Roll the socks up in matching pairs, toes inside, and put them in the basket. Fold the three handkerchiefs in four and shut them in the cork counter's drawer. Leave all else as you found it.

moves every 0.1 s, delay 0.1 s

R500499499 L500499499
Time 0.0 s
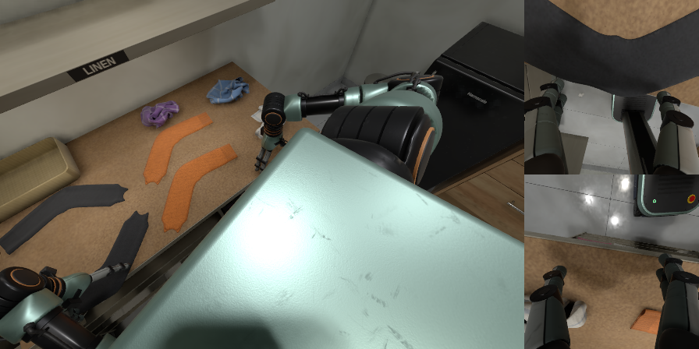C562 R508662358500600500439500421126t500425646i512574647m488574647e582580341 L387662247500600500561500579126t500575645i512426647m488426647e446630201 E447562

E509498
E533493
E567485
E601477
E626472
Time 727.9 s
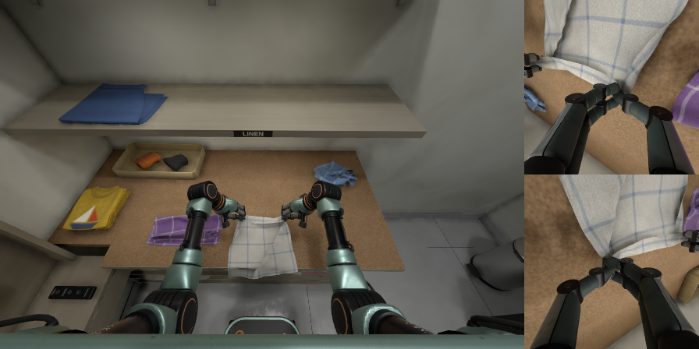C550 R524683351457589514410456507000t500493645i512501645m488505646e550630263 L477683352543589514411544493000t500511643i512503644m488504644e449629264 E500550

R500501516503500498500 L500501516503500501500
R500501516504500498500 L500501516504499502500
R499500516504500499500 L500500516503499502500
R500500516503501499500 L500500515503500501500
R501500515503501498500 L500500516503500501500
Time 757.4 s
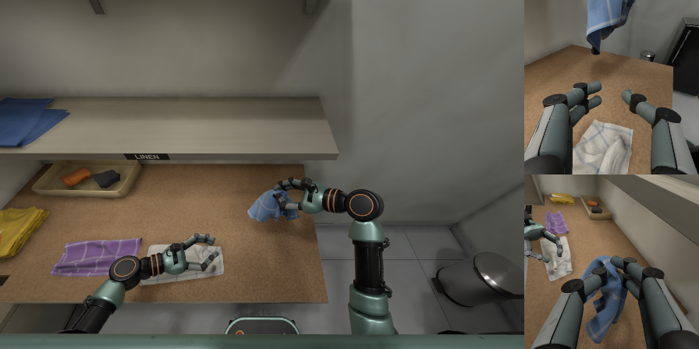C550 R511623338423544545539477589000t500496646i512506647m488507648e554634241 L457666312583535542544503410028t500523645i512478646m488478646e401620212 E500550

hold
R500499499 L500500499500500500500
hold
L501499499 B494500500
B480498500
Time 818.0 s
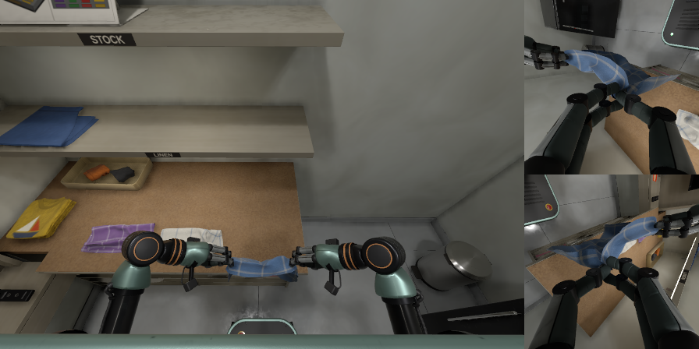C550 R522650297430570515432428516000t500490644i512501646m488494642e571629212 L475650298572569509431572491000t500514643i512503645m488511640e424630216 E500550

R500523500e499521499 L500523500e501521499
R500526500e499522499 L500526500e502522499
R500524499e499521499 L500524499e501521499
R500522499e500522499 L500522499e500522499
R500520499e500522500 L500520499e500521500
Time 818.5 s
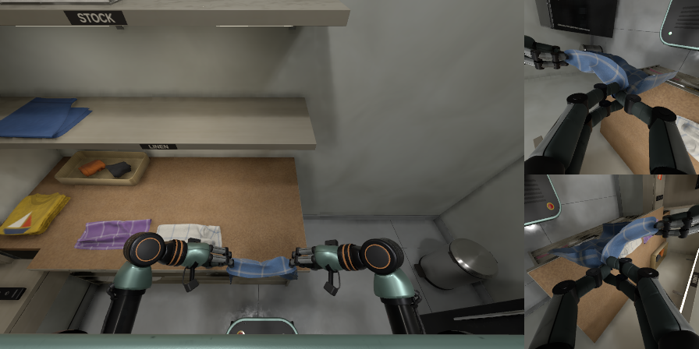C550 R522652297430570515432428516000t500490644i512501646m488494642e571627211 L475652298572569509431572491000t500514643i512503645m488511640e425628216 E500550

R500521500e500522501 L500520499e500522500
R500520500e500522501 L500519499e500521500
R500519499e501521500 L500519499e500521500
R500517499e501521501 L500518500e499522501
R500513499e502520502 L500513499e498520502
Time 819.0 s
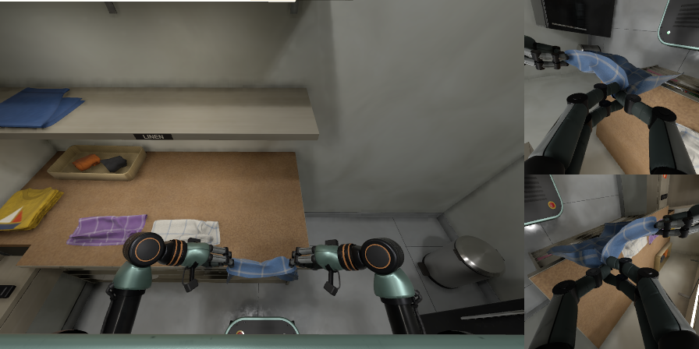C550 R522651297430570515432428516000t500490644i512501646m488494642e571628211 L475651298572569509431572491000t500514643i512503645m488511640e425629216 E500550

L500506499
hold
L500499500
hold
hold
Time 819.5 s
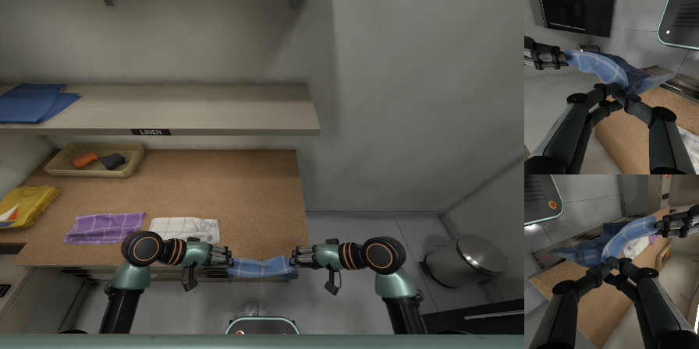C550 R522650297430570515432428516000t500490644i512501646m488494642e571629212 L475650298572569509431572491000t500514643i512503645m488511640e424630216 E500550

hold
R501506504500500499500 L500506504500500501500
R501511508500500497500 L499511508500500503500
R501514511499500496500 L499514511499500504500
R501514511499500497500 L499514511499500504500
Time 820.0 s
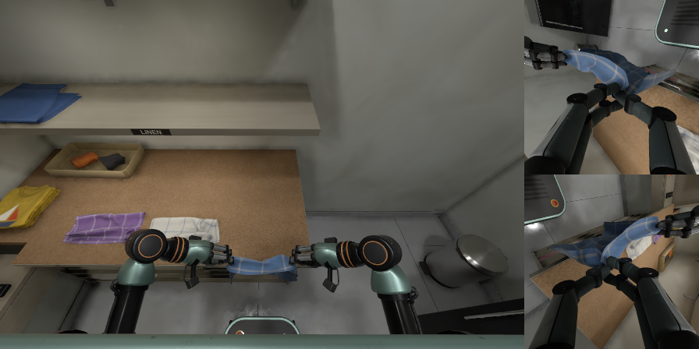C550 R522654300432572515430431516000t500490644i512501646m488494642e567630214 L475654301569572509429570491000t500514643i512503645m488511640e428631219 E500550

R502514511499500497500 L499514511500500503500
R502514510500500496500 L499513509500500503500
R501513510500500496500 L499513509500500504500
R501513510499500497500 L499513510500500504500
R502514510499500497500 L499514510499499504500
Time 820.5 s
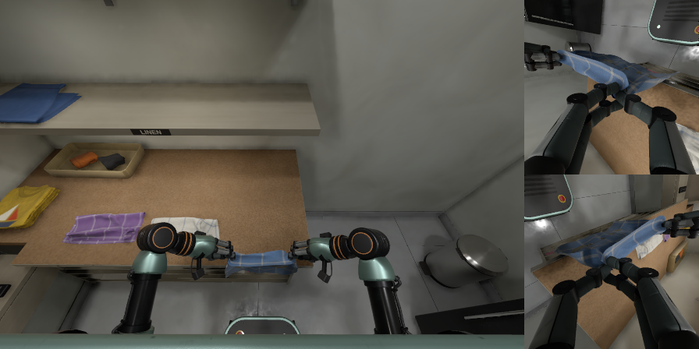C550 R523661305436576514426435517000t500490644i512501646m488494642e563632219 L475661306565575508425566491000t500514643i512503645m488511640e433632223 E500550

R502514510500500496500 L499514510499499504500
R502514510500500496500 L499514510500500504500
R501513510500500496500 L499513510500500503500
R501513510500501497500 L499513510500500503500
R501513510499500497500 L498513510500500504500
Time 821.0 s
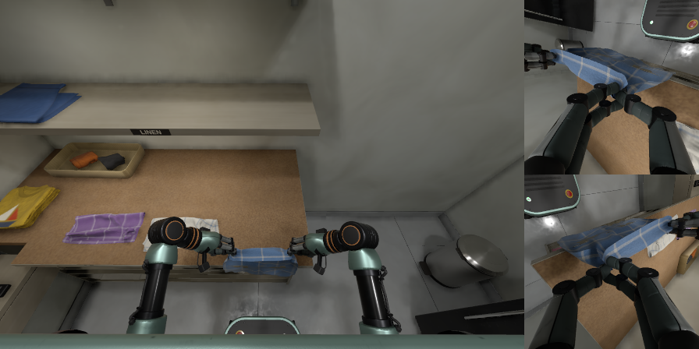C550 R524668311441579513422439517000t500490644i512501647m488494642e559633224 L474668311561579508422561490000t500514643i512503645m488511640e437633228 E500550

R501511512499500496500 L499510512500500504500
R501507515 L500507514500500503500
R501506516500500497500 L500506516500500503500
R501506516500500496500 L500506516500500504500
R500506515499500496500 L500506516500500504500
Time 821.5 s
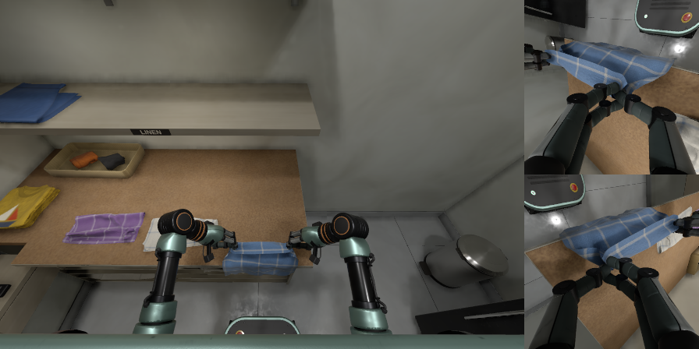C550 R524674319446583512419444518000t500490644i512501647m488494642e555634233 L474674320555583507417556490000t500514643i512503645m488511640e442634237 E500550

R500506516499500497500 L500506516500500503500
R500506516500500497500 L500506516499499503500
R500506516500500497500t500521488 L500506516499499503500
R500506516500500497500 L500506516500500503500
R500506516500500497500 L500506516500500503500
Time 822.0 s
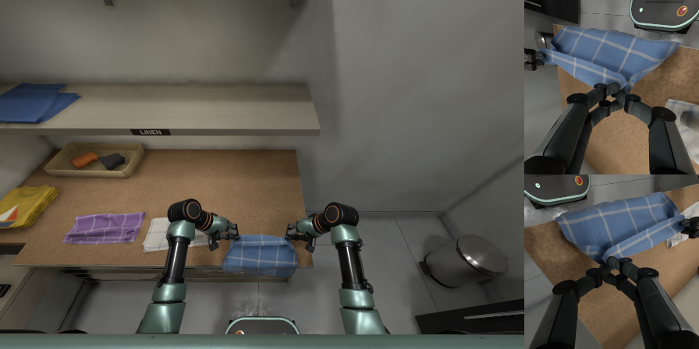C550 R524677327450586511416449518000t500490644i512501647m488494642e553634240 L474677328551586506415551488000t500514643i512503646m488511640e444634244 E500550

R500506516500501496500 L500506516500500504500
R500506516499501496500 L500506516500500504500
R500506516499500497500 L500506516500500503500
R501505516500500497500 L500506516500500503500
R501503516501500498500 L500504516502500503500
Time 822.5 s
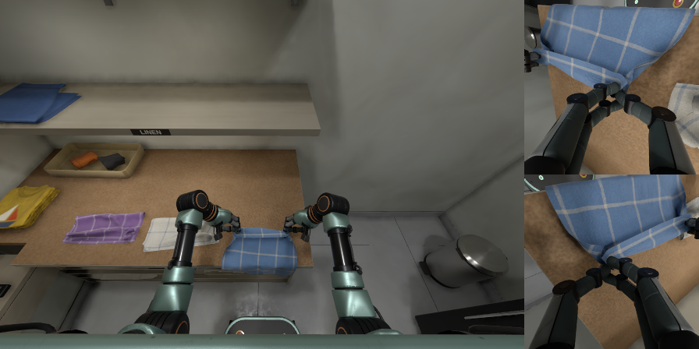C550 R524681336455589510414454519000t500490644i512501647m488494642e551633250 L474681337546589506412547488000t500513643i512503646m488511640e446633253 E500550

R500501516502500498500 L500501516503500502500
R500501517503500498500 L500500516503500501500
R500500516503500499500 L500500516503500501500
R500500516503500499500 L499500517504500502500
R501500517503500498500 L500500517504499502500
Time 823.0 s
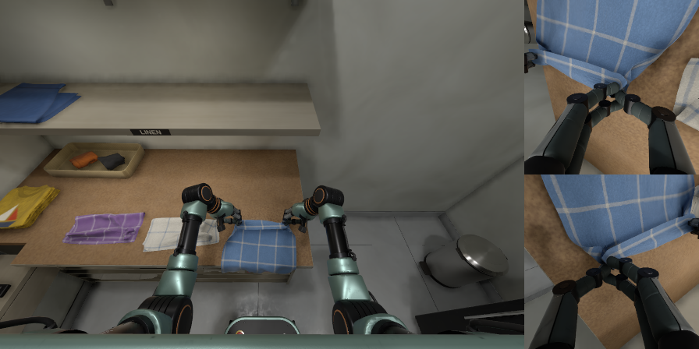C550 R525682345457589513412455518000t500490644i512501647m488494642e550631257 L474683346544590510411544491000t500513642i512503646m488511640e447631260 E500550

R501501517503500498500 L500500516503499501500
R501500517503501499500 L500501516503500501500t500484492
R500500516503501499500 L499500517503500502500
R500500517503500498500 L500500517504500502500
R500501516502500498500 L500500516504500501500
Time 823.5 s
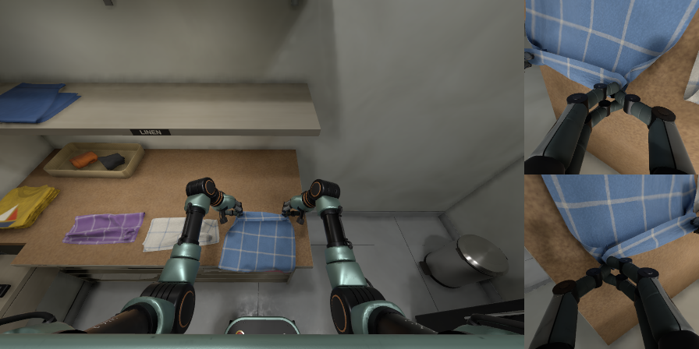C550 R525683355460590518411457516000t500490644i512501647m488494642e550630264 L474683355541590515410542492000t500513642i512503646m488511640e447629266 E500550

R500500516503500499500 L500501516503500501500
R501500516503500499500 L499500516503499501500
R501500517503500499500 L500500516503499501500
R501500517503500498500 L500500516503500502500
R500500516503501498500 L500500517504500502500m500507496
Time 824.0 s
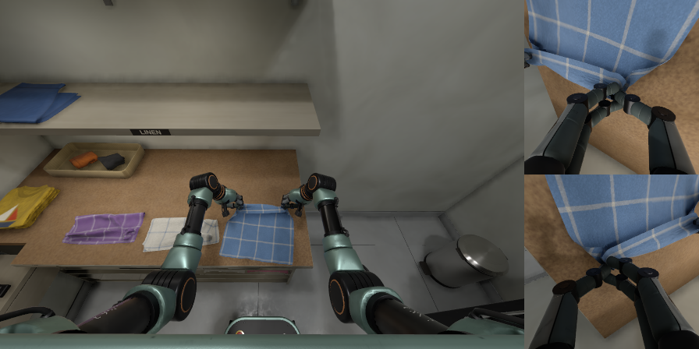C550 R525684364462590522410458514000t500490644i512501647m488494642e550627271 L475684364539590520409541494000t500513642i512503646m488511640e447626272 E500550

R500500516503501499500 L500500516504500502500
R500500517503500499500 L499500516504500501500
R501500516503500498500 L500500516503500501500
R500500516 L500501516503500501500
R500500516502500499500 L500500517503500502500
